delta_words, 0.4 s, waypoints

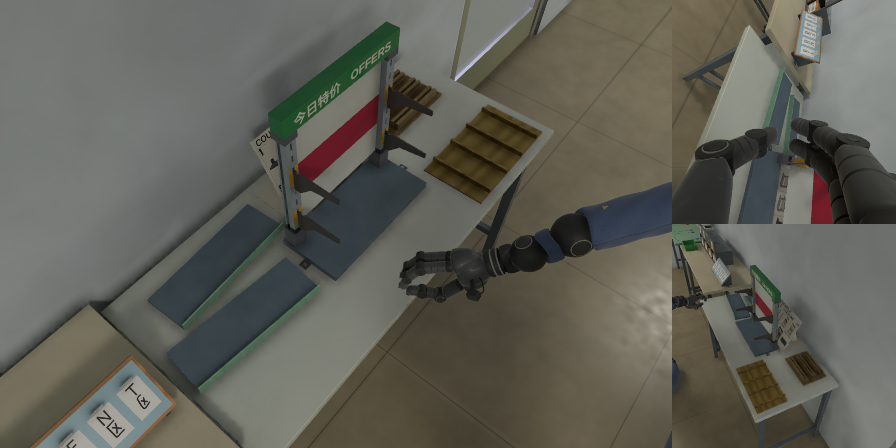R 162 1124 633, -87 49 1, -47 -84 26, 15, tips 0 -19 177, 15 18 178, -15 18 178. Base. Camera 1399, -1 81 58, 100 1 0

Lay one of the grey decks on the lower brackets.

R right 1 up 1 near 1 tipleft 1t500500500i500500500m500500500 B485521490
